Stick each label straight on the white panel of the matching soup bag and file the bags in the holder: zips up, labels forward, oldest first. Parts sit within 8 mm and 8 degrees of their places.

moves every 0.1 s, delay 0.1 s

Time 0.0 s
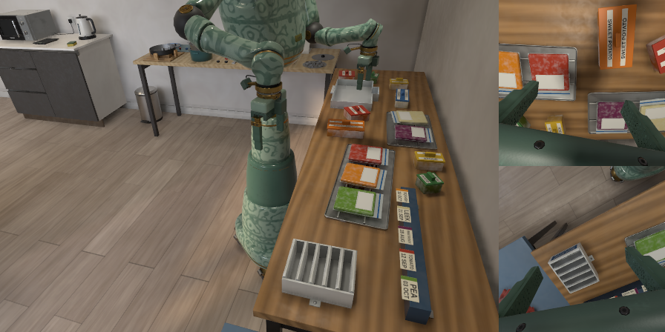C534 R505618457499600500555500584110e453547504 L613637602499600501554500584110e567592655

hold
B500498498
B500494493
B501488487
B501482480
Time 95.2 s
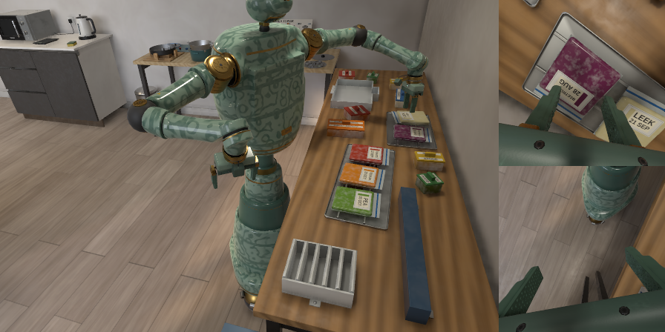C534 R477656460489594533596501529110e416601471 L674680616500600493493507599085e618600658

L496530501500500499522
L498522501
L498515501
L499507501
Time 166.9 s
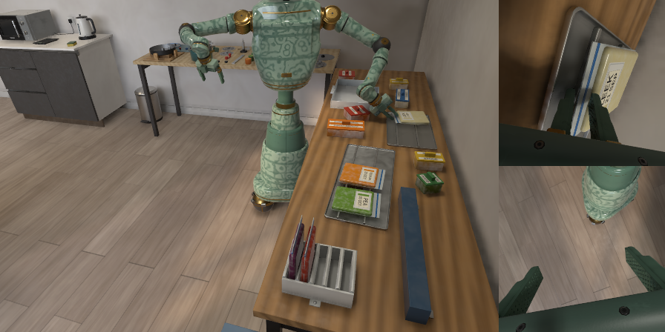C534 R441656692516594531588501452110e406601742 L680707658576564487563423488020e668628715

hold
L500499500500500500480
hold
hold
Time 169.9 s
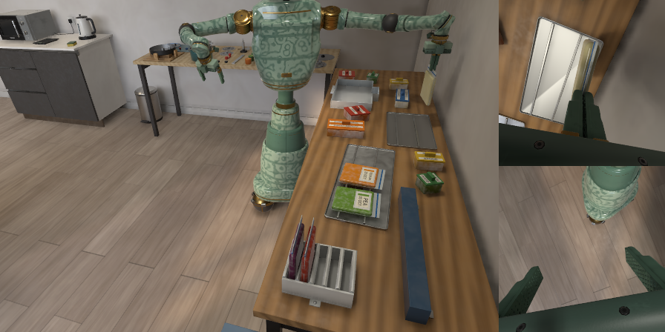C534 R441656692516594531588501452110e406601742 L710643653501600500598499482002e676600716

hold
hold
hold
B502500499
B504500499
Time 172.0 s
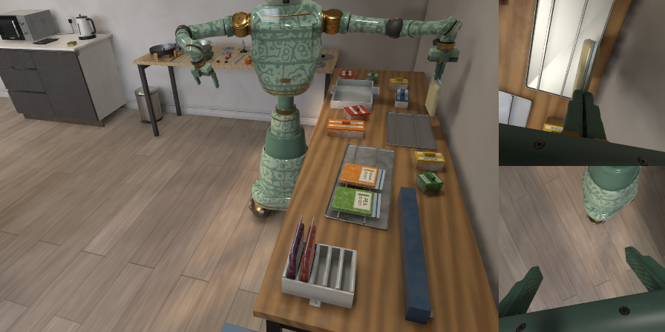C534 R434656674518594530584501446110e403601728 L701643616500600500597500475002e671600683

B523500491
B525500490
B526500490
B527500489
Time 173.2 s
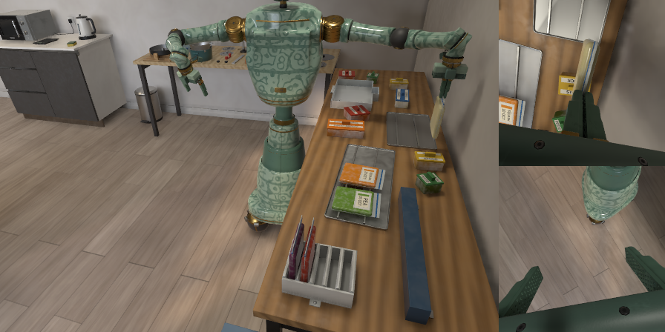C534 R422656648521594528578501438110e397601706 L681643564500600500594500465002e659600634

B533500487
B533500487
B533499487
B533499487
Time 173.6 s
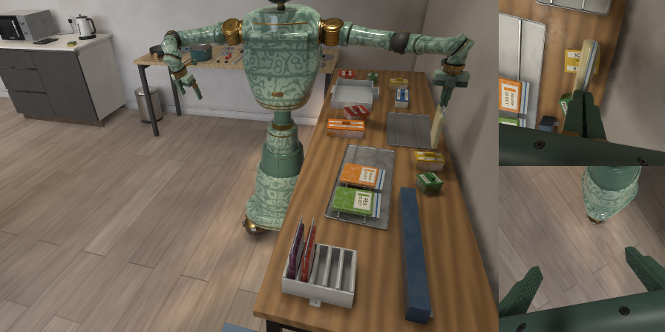C534 R418656640522594527576501435110e394601697 L673643546500600500592500462002e653600615

B534500487
B534500486
B534500486
B534500486
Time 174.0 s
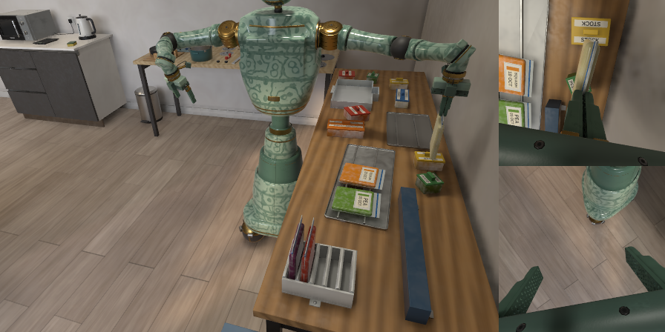C534 R411656629523594526573501431110e390601688 L662643524500600500590500457002e646600596

B535500487
B535500487
B534499486
B534499486
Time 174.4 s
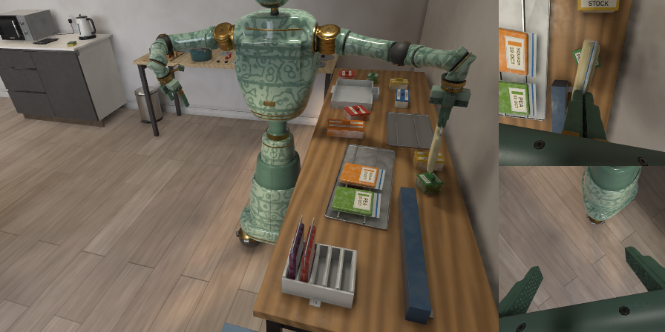C534 R405656620524594525570501428110e386601680 L651643504500600500589500454002e638600577

B534500487
B533500487
B533500487
B533500487
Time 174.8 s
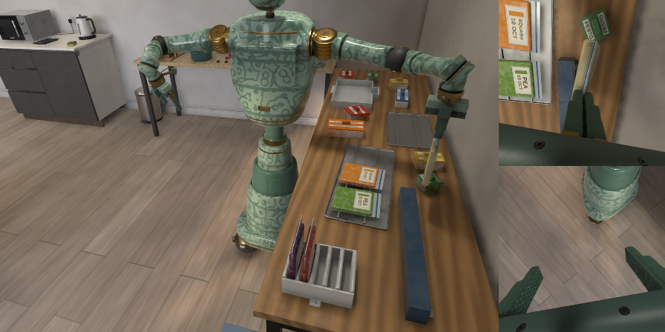C534 R399656612525594524567501426110e382601671 L641643487500600500587500451002e629600558

B533500487
B532499487
B532499487
B531500488
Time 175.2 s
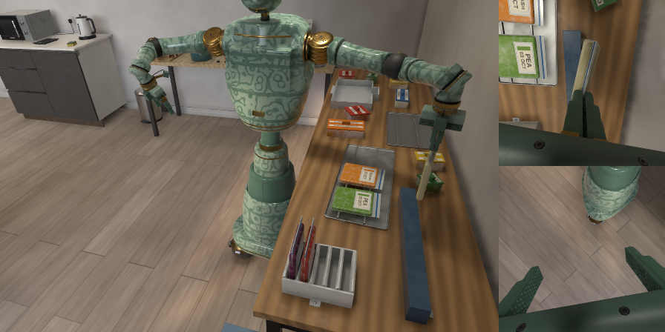C534 R391656603526594523564501423110e378601664 L627643467500600500585500447002e620600541

B530500488
B530500488
B530500488
B528500489
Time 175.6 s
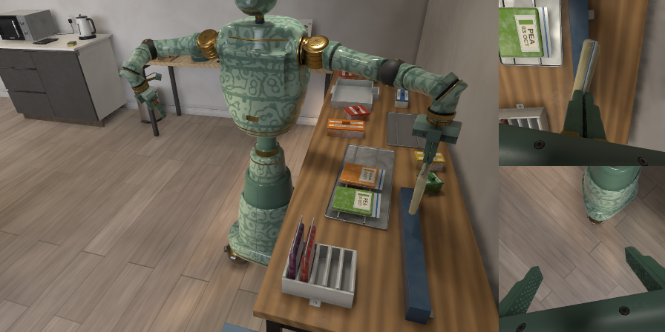C534 R386656596527594522561501421110e373601657 L617643453500600500583500444002e611600525

B527500489
B527500489
B526500490
B525500491
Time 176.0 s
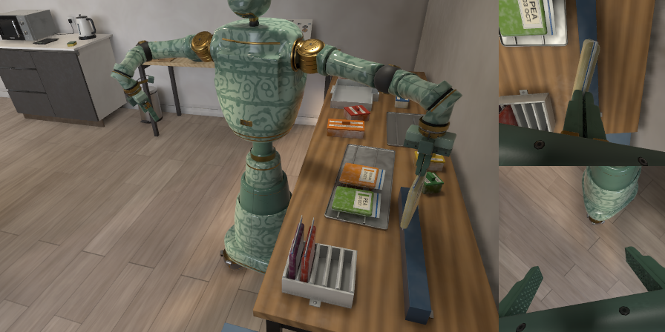C534 R380656589528594521559501419110e369601650 L607643439500600500581500441002e602600511

B524500491
B523500491
B522500491
B521500491
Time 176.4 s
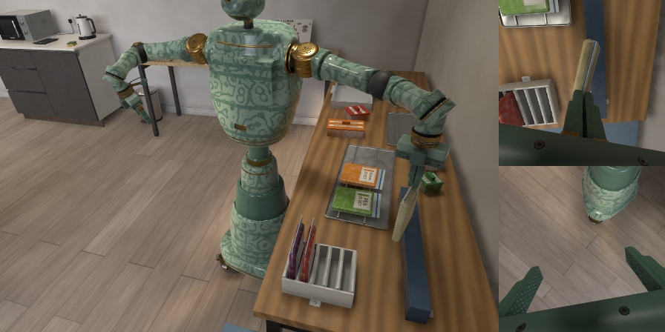C534 R374656584528594520556501417110e366601645 L597643427500600500579500439002e595600499

B520500492
B519500493
B518499493
B517499493
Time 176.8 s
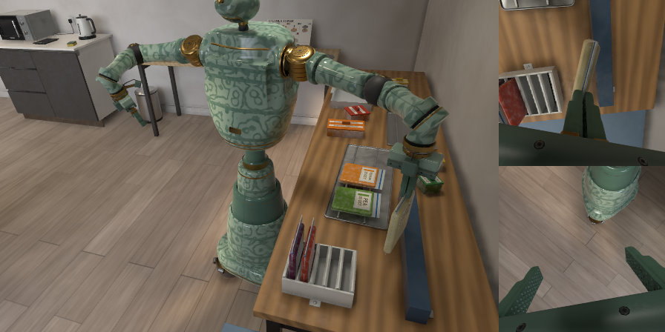C534 R370656579529594520555501416110e362601641 L589643418500600500578500437002e588600489

B515500494
B514501495
B513500495
B511500495
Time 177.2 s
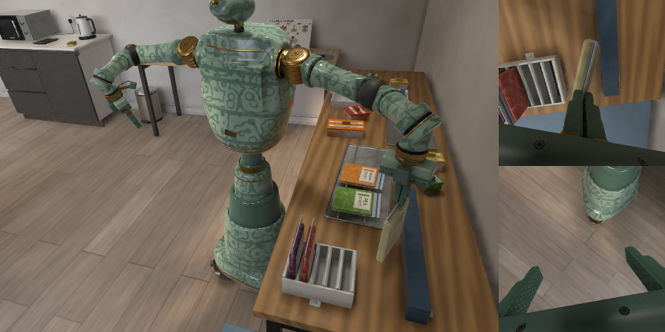C534 R366656576529594519553501415110e360601638 L582643410500600500577500436002e583600482

B510500496
B509500496
B508500497
B507500497
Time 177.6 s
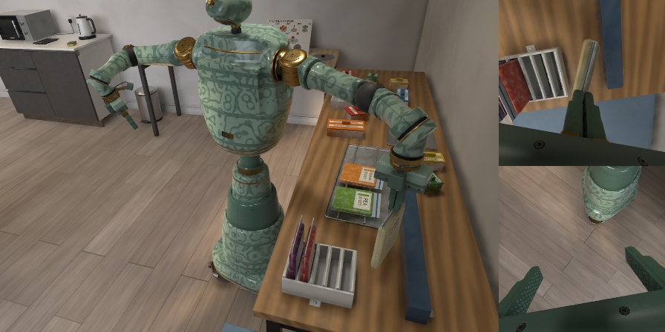C534 R364656574529594519552501415110e358601636 L578643406500600500576500435002e580600478

B505500498
B503500499
B502500499
hold
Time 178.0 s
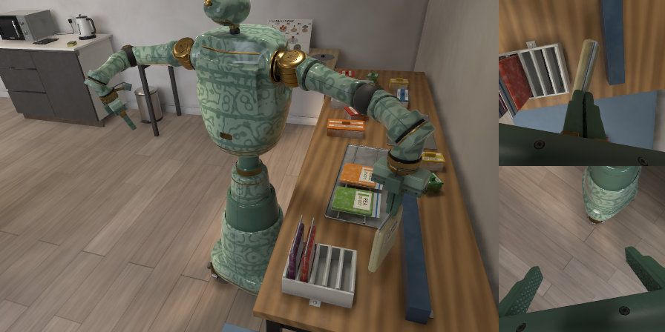C534 R363656574529594519552501414110e358601635 L576643404500600500576500435002e578600476

hold
hold
hold
L499498503500504500500
L498498506500509500500
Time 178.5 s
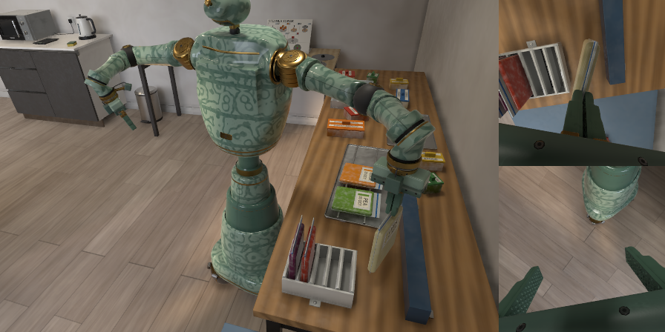C534 R363656574529594519552501414110e358601635 L576643405500600500574500433002e578600476

L496498510500515500500
L494498514500521500500
L494498516500525500500
L493498517500526500500
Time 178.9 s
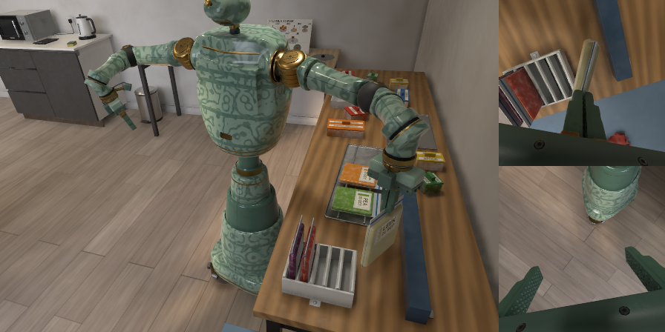C534 R363656574529594519552501414110e358601635 L574643409500600500555500417002e584599481

L493498518500526500500
L493498517500526500500
L493498517500527500500
L493498517500527500500
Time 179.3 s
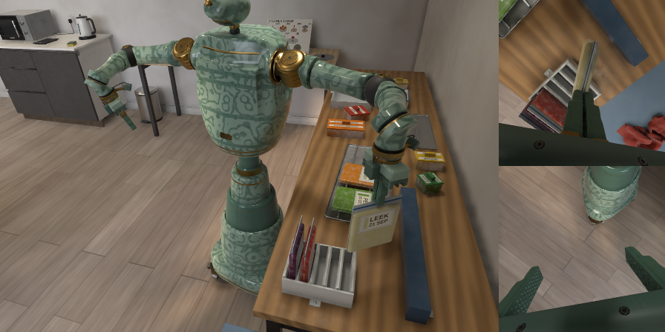C534 R363656574529594519552501414110e358601635 L570643416500600500518500402002e589596486

L493498517500526500500
L493498517500526500500
L494498518500527500500
L494497517500527500500
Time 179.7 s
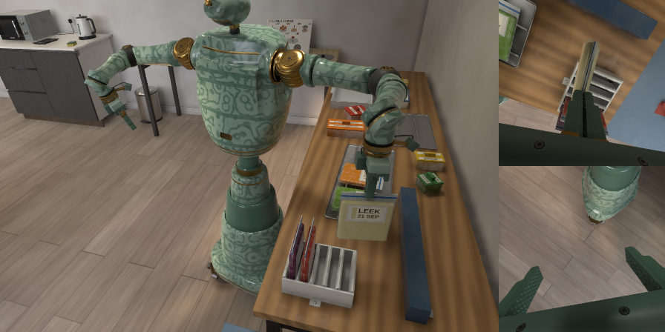C534 R363656574529594519552501414110e358601635 L567643423500600500477500403002e593592491

L493498517500527500500
L493499517500527500500
L493498517500526500500
L493498517500526500500
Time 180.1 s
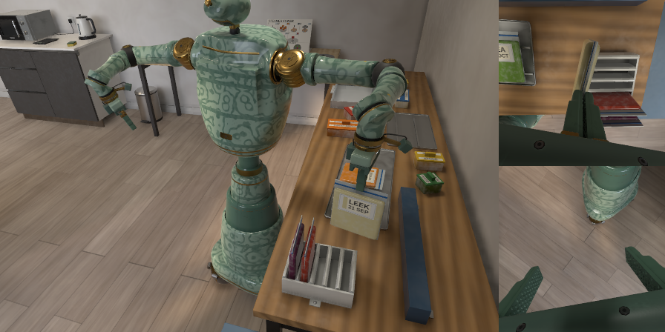C534 R363656574529594519552501414110e358601635 L563643430500600500440500420002e596588496

L493498517500527500500
L493498517500527500500
L494498517500526500500
L494498517499526500500e505499508
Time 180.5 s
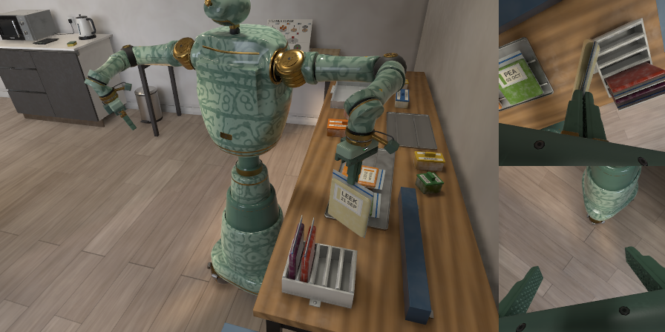C534 R363656574529594519552501414110e358601635 L560643437500600500413500451002e598585500

L493498517499527500500
L493498517500527500500
L493498517501526500500
L493498516500526500500
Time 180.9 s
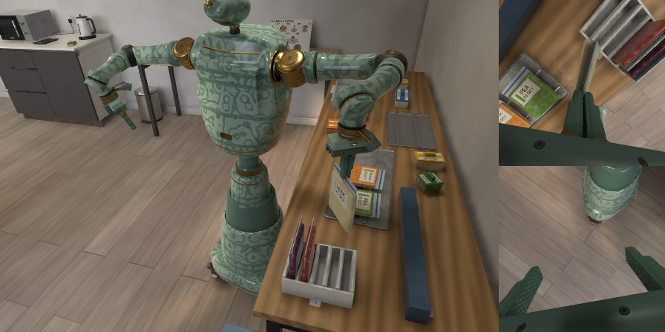C534 R363656574529594519552501414110e358601635 L556643445500600500400500490002e600585503

L492498512500525500500
L491498506500521500500
L487499490500515500500
L484499474500510500500
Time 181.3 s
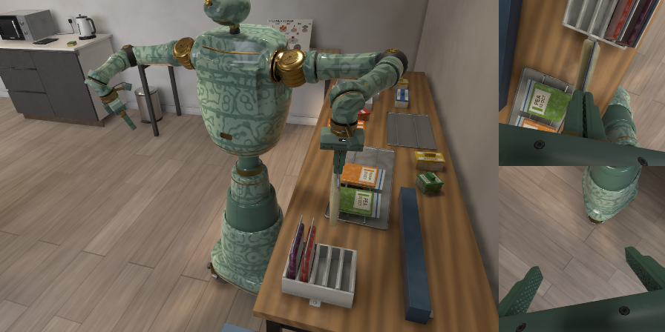C534 R363656574529594518552501414110e358601635 L552642448500600500403500525002e599586501

L481499462
L480499456
L481499457
L482499460
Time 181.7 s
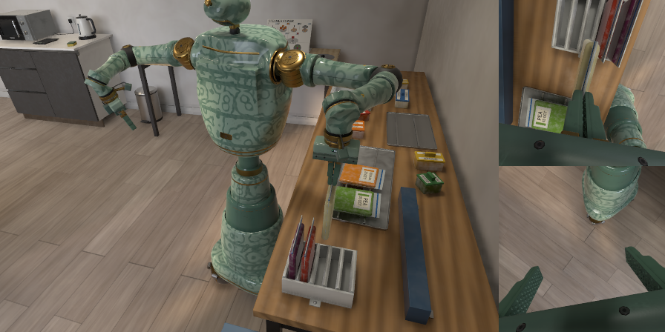C534 R363656573529594519552501414110e358601635 L545643431500600501405499531002e588596485

L483499466
L485499471
L490499479
L494499487
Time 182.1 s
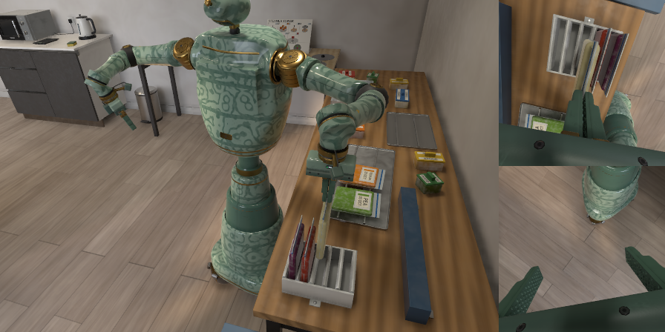C534 R363656573529594519552501414110e358601635 L539643416499600501405499531002e577602475

L497499494
hold
hold
hold
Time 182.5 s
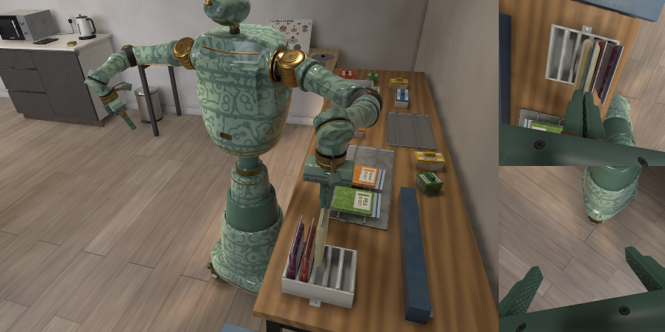C534 R363656574529594519552501414110e358601635 L538644413500600500405499531002e575602474

L500503498502500499500e495498497
L499508496504500498500
L498514494506500498500
L498520495506500498500
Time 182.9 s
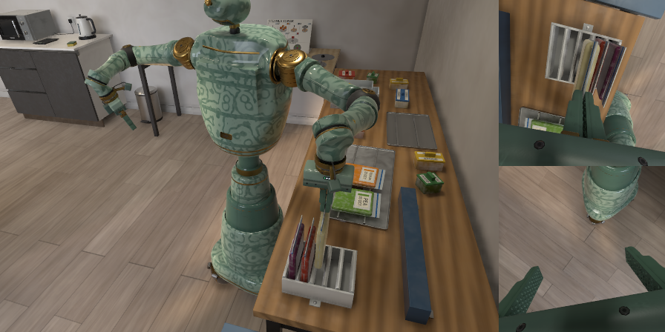C534 R363656574529594518552501414110e358601635 L538648412501600506405499531002e570603471

L499520497504500498500
L500516499
L501512500
L500509501
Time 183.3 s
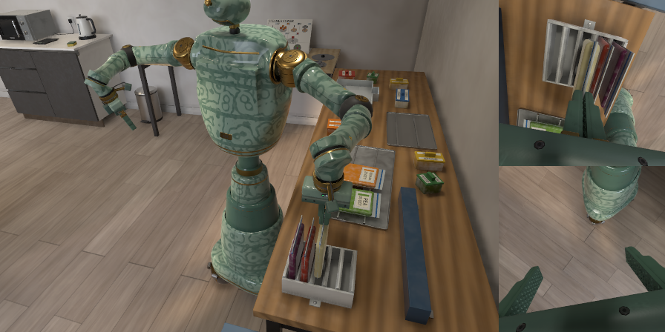C534 R363656574529594518552501414110e358601635 L538657410503599510405500530002e567607470

L499506500
L499503500
L500501501
hold
